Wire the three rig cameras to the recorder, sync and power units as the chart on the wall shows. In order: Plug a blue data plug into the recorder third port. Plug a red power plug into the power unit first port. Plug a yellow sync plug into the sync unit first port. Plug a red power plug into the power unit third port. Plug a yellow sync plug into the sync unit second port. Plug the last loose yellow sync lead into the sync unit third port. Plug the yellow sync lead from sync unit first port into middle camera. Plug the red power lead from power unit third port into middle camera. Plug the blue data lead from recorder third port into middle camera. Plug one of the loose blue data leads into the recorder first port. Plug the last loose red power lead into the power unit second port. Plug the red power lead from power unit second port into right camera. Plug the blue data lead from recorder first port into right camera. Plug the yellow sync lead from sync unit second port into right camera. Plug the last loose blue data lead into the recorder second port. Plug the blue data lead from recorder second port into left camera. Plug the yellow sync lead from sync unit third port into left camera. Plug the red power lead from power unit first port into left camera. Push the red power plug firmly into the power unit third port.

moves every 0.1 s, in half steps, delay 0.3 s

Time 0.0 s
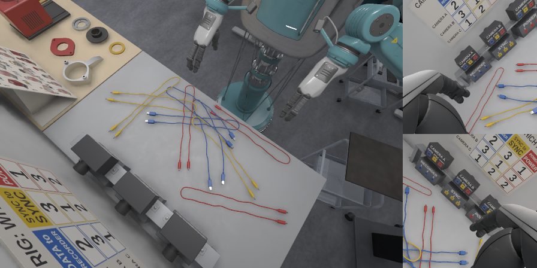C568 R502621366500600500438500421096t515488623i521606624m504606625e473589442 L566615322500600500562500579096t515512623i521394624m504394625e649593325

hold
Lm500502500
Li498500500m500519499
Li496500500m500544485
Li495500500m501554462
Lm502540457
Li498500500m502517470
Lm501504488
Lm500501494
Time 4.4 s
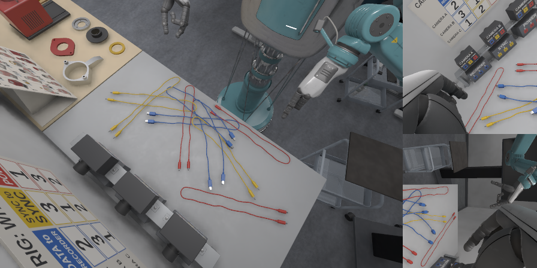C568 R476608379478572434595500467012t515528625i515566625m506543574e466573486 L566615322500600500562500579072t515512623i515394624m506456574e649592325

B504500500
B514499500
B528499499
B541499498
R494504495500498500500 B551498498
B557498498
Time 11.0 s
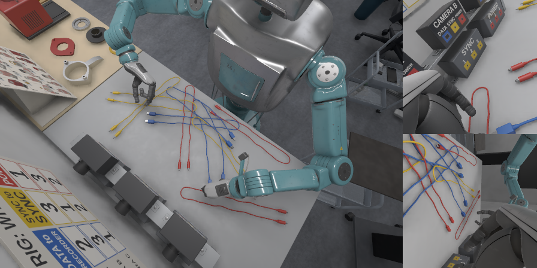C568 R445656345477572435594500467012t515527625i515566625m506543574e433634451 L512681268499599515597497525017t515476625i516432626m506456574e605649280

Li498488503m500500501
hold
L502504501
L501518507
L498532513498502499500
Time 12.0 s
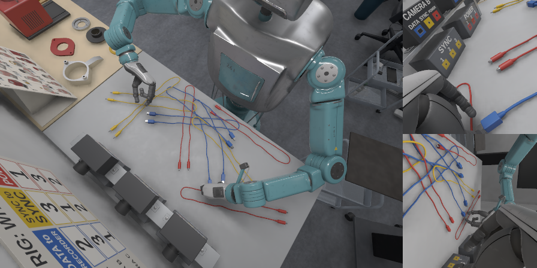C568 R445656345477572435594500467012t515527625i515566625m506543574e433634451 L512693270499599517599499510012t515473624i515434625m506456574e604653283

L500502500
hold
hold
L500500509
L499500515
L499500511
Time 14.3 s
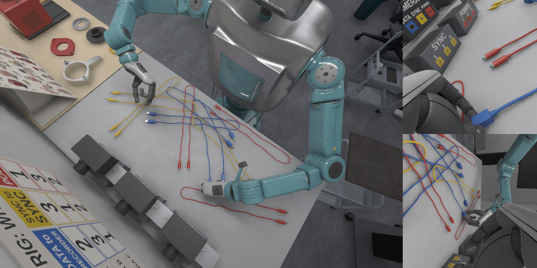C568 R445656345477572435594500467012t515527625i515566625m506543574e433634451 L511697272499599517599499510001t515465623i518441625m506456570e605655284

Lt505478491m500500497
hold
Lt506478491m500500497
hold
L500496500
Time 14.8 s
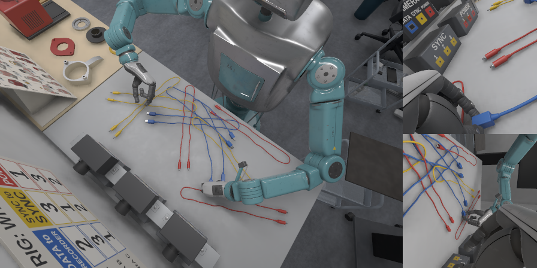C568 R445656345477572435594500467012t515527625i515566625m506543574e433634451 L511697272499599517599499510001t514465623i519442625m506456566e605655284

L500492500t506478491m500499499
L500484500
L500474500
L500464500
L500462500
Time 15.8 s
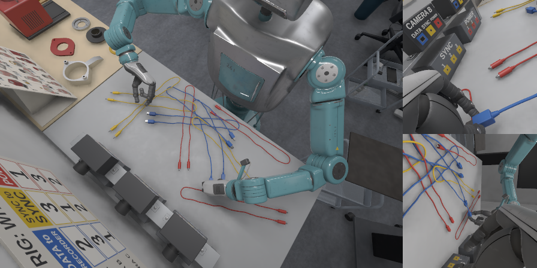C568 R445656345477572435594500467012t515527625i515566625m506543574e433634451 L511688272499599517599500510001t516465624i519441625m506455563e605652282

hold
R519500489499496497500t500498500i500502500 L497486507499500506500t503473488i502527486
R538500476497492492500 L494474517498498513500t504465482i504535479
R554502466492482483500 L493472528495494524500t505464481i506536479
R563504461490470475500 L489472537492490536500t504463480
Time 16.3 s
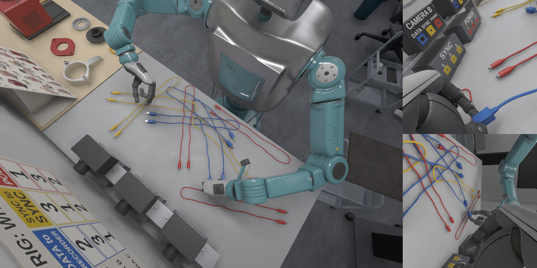C568 R445656344477572434594500467012t515527625i515566625m506543574e433634451 L511688272498599517599500510002t519465624i519441625m506455563e605652282

R573508453488464470500 L487472547488488545500
R581508446486460465500 L485470555487488551500t499465481
R583510442486458465500 L483472558487488556500t498465482
R581514441486458465500 L482474560488488558500
R574518442487462467500 L482476562488488558500
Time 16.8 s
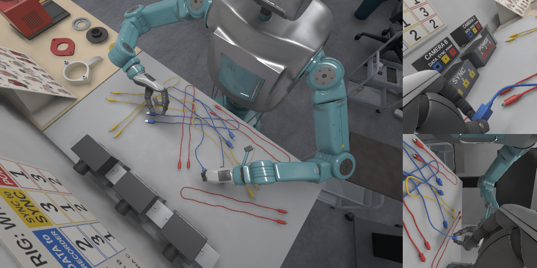C568 R463657334508568427597479491015t515526625i515568625m506543574e433646438 L507680281468595508594530517000t524463623i516442625m506455563e614655286

R563518446488466470500 L482478562487488556500
R552518456492476480500e533526430 L483482554488488549500t496466482i508537478
R539518465494486488500e522514453 L484486548489490541500
R521512479 L485488541493492530500
L486490533495494520500
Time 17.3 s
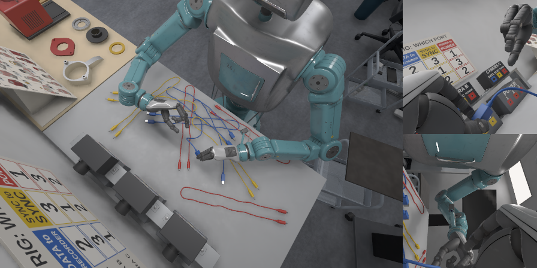C568 R484661319552550431583452528015t515526625i515568625m506543574e443663412 L501672296426566492564574519000t524463623i516442625m506455563e622673308

L491492520498498510500
Lt495466482
hold
hold
hold
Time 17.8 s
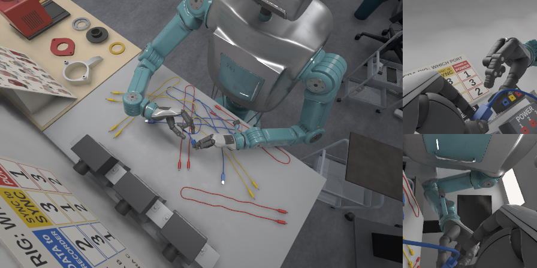C568 R488662315556547432581450532015t515526625i515568625m506543574e446665405 L498668304414549485547586518000t523463623i516441625m506455563e618685328

hold
hold
Li508539477
hold
hold
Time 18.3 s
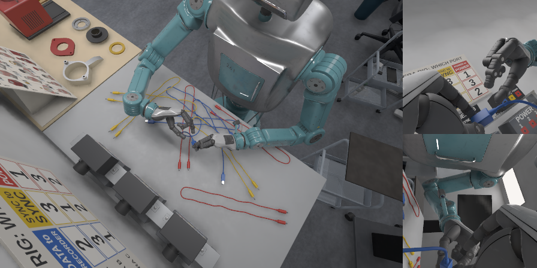C568 R488663315556547432581450531015t515526625i515568625m506543574e446665406 L498668304414550485547586518001t515464623i516441625m506455563e618685328

Lt510466483
hold
Lt519466483i506534478
Lt523468486i505524484
Lt511486493i500501502
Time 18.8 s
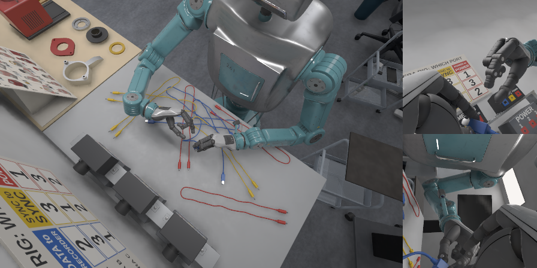C568 R488663315556547432581450531015t515526625i515568625m506543574e446665406 L498668304414550485547586518000t500461620i518448624m506455563e618685328

Li499499503
Lt506519511i495474516m500503512
Lt504523511i495478514
Lt504519509m500502509
Lt506510505i498488505
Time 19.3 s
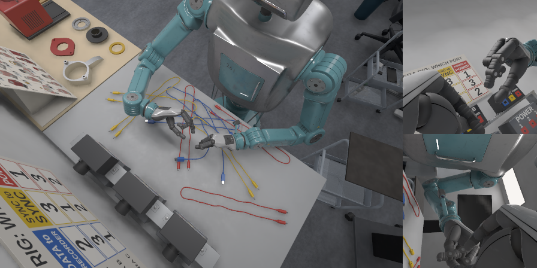C568 R488663315556547432581450531015t515526625i515568625m506543574e446665406 L498668304414550485547586518000t511440614i521471613m506453564e618685328

hold
Lt506508504
Lt506508503i499489504
hold
Li500491503
R489498508501502503500 Lt506507503
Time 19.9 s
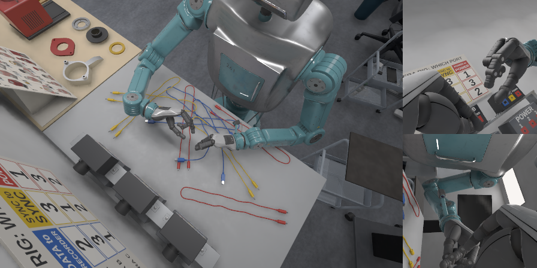C568 R488663315556547432581450531015t515526625i515568625m506543574e446665406 L498668304414550485547586518000t508450621i519460622m506456574e618685328

R476496517503504504500 Lt505507502i500492503
R480496515501504503500
Li500492503
Lt504504502
R500500500 Li501494502
Lm500500499
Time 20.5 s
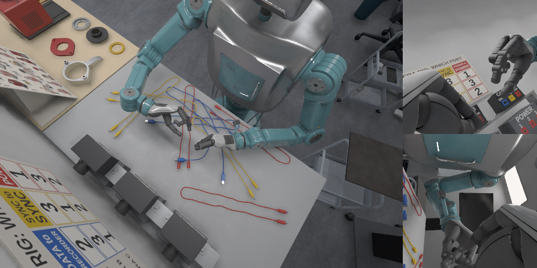C568 R485662318553549431582451529015t515526625i515568625m506543574e445664409 L498668304414550485547586518000t508453622i519457623m506456574e618684328

Lt503504501
Lt503502501i501496502m500500497
R501494503 L500490500m500500497
R504490506499498497500 L500482500t503502500i501497501m500500497
R512498494499496497500 L500494500t503505501i501494502
R521512479499496497500 L500512500t502503500i501497501m501500500
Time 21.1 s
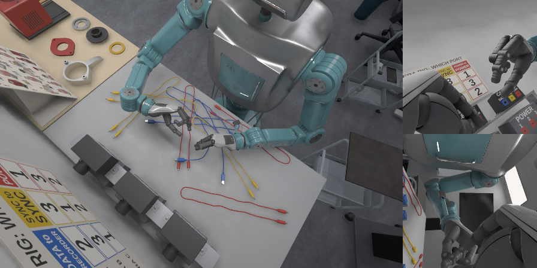C568 R485662318553549431582451529015t515526625i515568625m506543574e445664409 L498668304414550485547586518000t509453622i520455624m506456572e618685328

R518512480 L500516500t502502501m500500499
Li501498501
hold
Lm500500499
Li501498501
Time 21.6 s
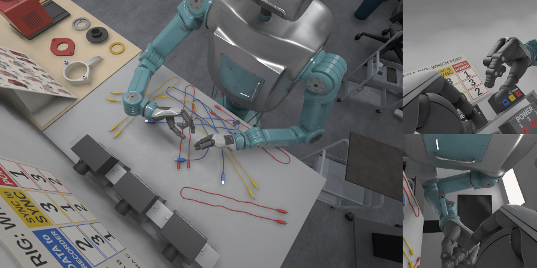C568 R488663315556547432581450532015t515526625i515568625m506543574e446665406 L498668304414550485547586518000t509454621i521454624m506456570e618685328

Lt502506501i501495501m500500501
Lt501513502i499488503m500500503
Lt501518502i498482503m500500505
Lt502514501i498480502m500500504
Li498486500
Lt502503500i498494498
hold
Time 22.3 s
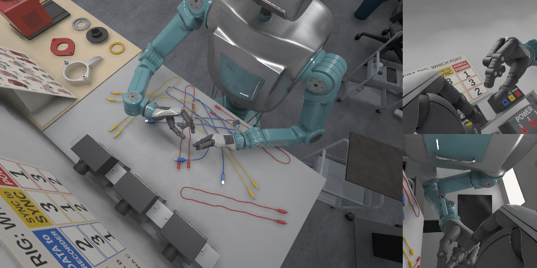C568 R488663315556547432581450531015t515526625i515568625m506543574e446665406 L498668304414550485547586518000t511465623i521446627m506457572e618685328

Lt501500501i498500500
Lt501500501i498500500
Li498500499
Lt501500500
hold
Lt502500500i499500500
Lt501500500
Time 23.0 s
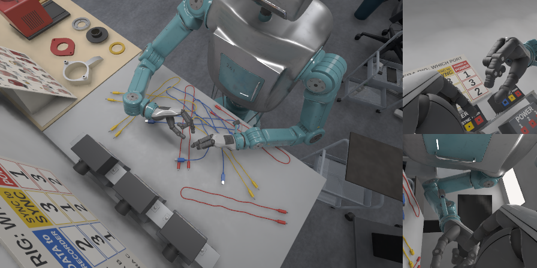C568 R488663315556547432581450531015t515526625i515568625m506543574e446665406 L498668304414550485547586518013t513473624i517433626m506456574e618685328

R499500502 L500498500
R487492518501504503500 L503486499495504497500
R470484539503510508500 L508472497486508491500
R456474561508520517500 L514462493477514487500
R444468575510528525500e452452606 L521458492468520483500
R440464584511532527500e454434620 L529456490460526477500
R439466586511532527500e465424621 L535456488455530474500
R444466582511532527500 L539460483455528474500
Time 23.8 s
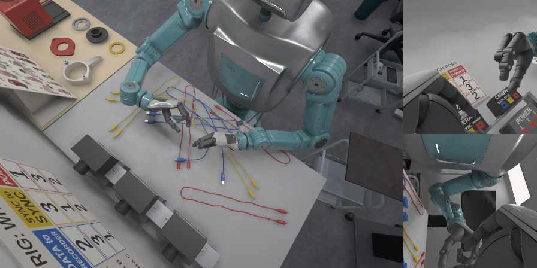C568 R484660321550551430584453526015t515526625i515568625m506543574e442663416 L499665304416552485551585510013t515473624i515433625m506456574e621680318

R446468576511530527500 L542466482458526476500e534342423
R452472568509526524500 L538470485464524478500e530368455
R460478556507522519500 L532474484469520481500e520402476
R463480549508520517500 L527478486473518483500e514434489
R467480546508516515500 L525480490475518484500
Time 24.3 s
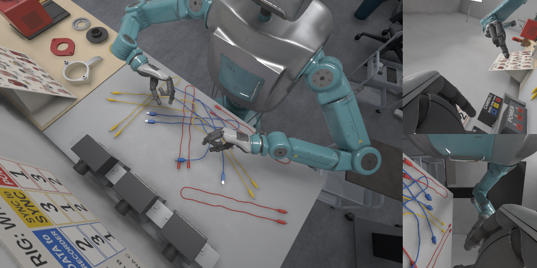C568 R465651344509567427597478492015t515526625i515568625m506543574e434642447 L509653300425564482565565462013t515473624i515433625m506456574e631644287

R471482542505512513500 L526480492474518485500
R470484539504512511500 L526482492474516485500
R467486537504512511500 L527484490476516486500
R461482546503510508500 L527482490475518484500
R448476564 L532478489467522480500
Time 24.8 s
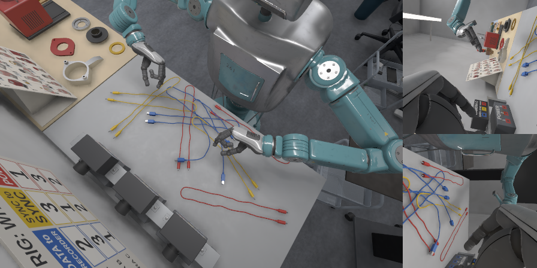C568 R456646357488571431597493476015t515526625i515568625m506543574e439608465 L516648297432569476566544439013t515473624i515433625m506456574e635626284

R439470577e551496551 L540476486465522481500
R443472573e539516543 L543478483468518483500
R458480555e525518527 L551476480477514487500
R477490529e510510511 L569470471
L587466466
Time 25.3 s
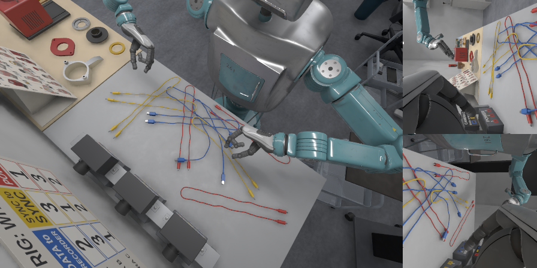C568 R443640373478571434595500468015t515526625i515568625m506543574e452594476 L526642293438572468556512418013t515473624i515433625m506456574e637621285

L595468463501500498500
L594474460
L594484460e552474571
L588500464
L569522471
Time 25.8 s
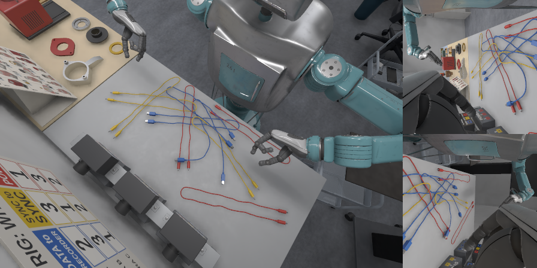C568 R437637380478572434595500468015t515526625i515568625m506543574e455596480 L545635285440572464552500414013t515473624i515433625m506456574e651612297

L544534481
L521524492
hold
hold
hold
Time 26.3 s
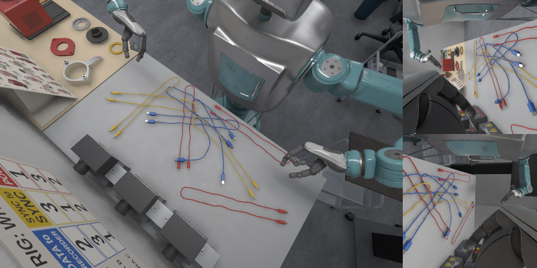C568 R437637380478572434595500468015t515526625i515568625m506543574e455596480 L565636277440572465551501414013t515473624i515433625m506456574e661607312

R510508478t500501500i500499500e484520492
R521516455501502498500e468528483
R530522437505512489500e456530470
R537524427508524477500t500501500
R542530416509532471500
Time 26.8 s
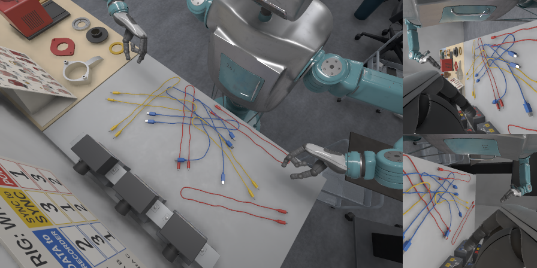C568 R438638379478572434595500468015t515526625i515568625m506543574e454598479 L566637277440572464551500414013t515473624i515433625m506456574e661607313

R546534409511534468500
R547536405512536466500
R546536402510538465500
R544538402510538465500
R546540402512536466500
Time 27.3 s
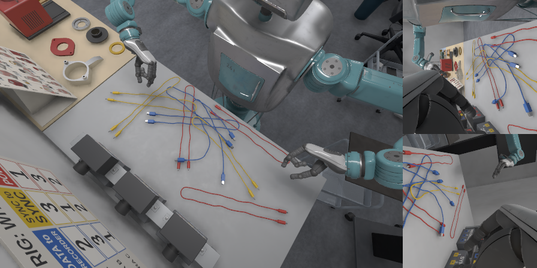C568 R449646357481582446582483446013t515527625i515567625m506543574e439611467 L566637277441572464552500414013t515473624i515433625m506456574e661606313

R545544404512538466500
R545546406512538466500
R543550410512538466500
R540554411512536466500
R539560412512536466500
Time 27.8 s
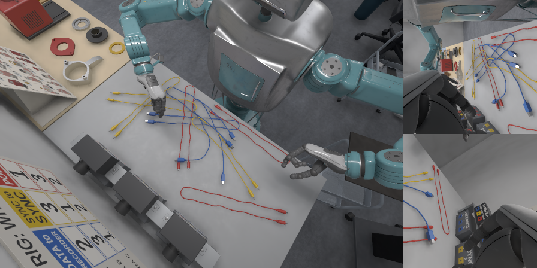C568 R462657331494591460551468420013t515527625i515567625m506543574e430639438 L566637277441572464552500414013t515473624i515433625m506456574e661606313

R539566417513536468500
R533568430512534470500
R527568444509528476500
R516562461505518485500
R511554477
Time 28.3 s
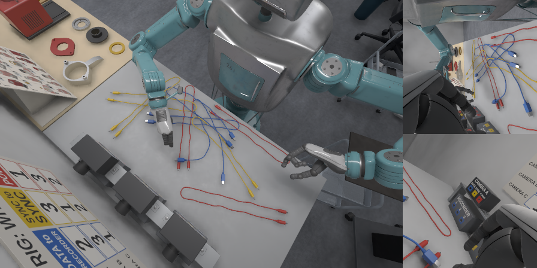C568 R472671311510594468516467407013t515527625i515567625m506543574e438657412 L566637277441572464552500414013t515473624i515433625m506456574e661606313

R505534489
R502512496
hold
hold
R490520489
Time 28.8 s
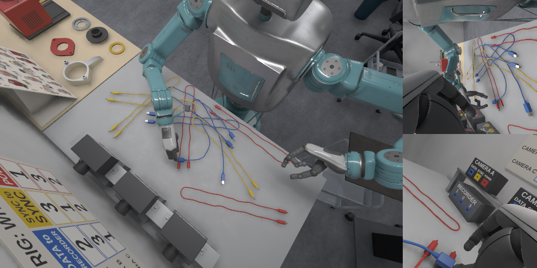C568 R477685301518594471499470404013t515527625i515567625m506543574e447666405 L566637277441572464551500414013t515473624i515433625m506456574e661606313

R482540478
R484542482502498501500
R494532493
R500522500
R500514500
R498506499
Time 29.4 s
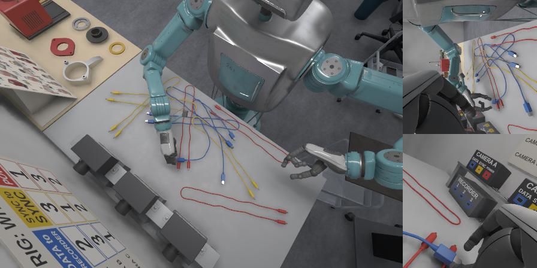C568 R474691298517594472499471404013t515527625i515567625m506543574e448667404 L566637277441572464551500414013t515473624i515433625m506456574e661606313

R500502500
hold
hold
R507500499
R515500501
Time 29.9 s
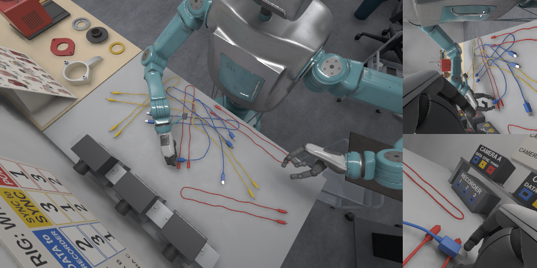C568 R474695298517594472500471404013t515527625i515567625m506543574e449667404 L566637277441572464551500414013t515473624i515433625m506456574e661606313

R520500500
R518500500
R511500501
hold
hold
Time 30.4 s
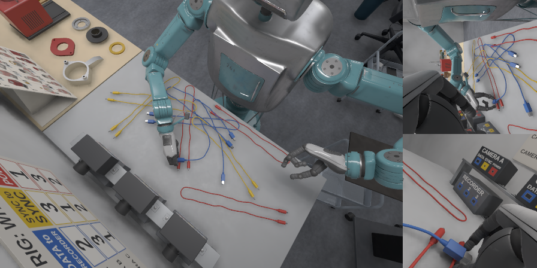C568 R477694298517594472500471404013t515527625i515567625m506543574e450668404 L566637277441572464551500414013t515473624i515433625m506456574e661606313

hold
Rt500504500i500497500
Rt500505500i500495500
Rt500505500i500495500
Rt500505500i500494500
